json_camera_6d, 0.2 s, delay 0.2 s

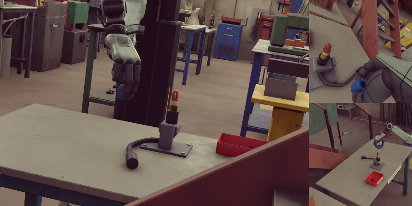R -89 -36 1486, -14 97 21, 41 25 -88, 28, tips 20 33 149, 31 80 150, 7 79 150, -14 52 67. Camera 458, 13 -97 -21
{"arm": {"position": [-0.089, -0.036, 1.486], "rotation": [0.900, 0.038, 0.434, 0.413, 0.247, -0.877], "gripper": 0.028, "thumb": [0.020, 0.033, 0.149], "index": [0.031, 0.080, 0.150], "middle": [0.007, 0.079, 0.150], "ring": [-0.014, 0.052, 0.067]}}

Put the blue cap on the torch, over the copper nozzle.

{"arm": {"position": [-0.027, -0.072, 1.487], "rotation": [0.741, -0.045, 0.670, 0.658, 0.246, -0.712], "gripper": 0.013, "thumb": [0.023, 0.060, 0.140], "index": [0.029, 0.064, 0.146], "middle": [0.007, 0.067, 0.145], "ring": [-0.014, 0.052, 0.067]}}
